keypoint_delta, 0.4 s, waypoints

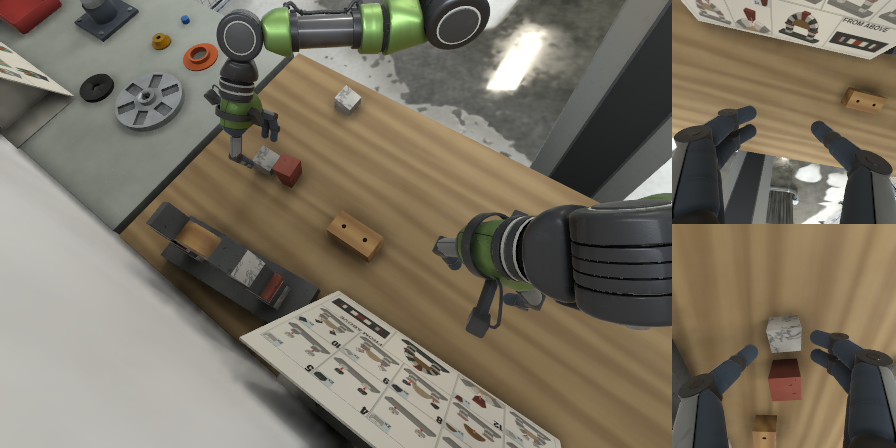R -247 670 486, 0 100 0, 49 0 87, 57, tips 0 -38 146, 12 36 146, -12 37 146. L 124 508 147, 7 99 9, -86 1 50, 60, tips 0 39 145, 12 -38 146, -12 -38 147. Base. Camera 739, -12 91 41, 99 13 0

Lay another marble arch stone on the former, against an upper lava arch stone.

R501536499503501506498500497t500504500i500496501m500496501 L500500500504500498496500502t500500500i500500500m500500500 B500500500
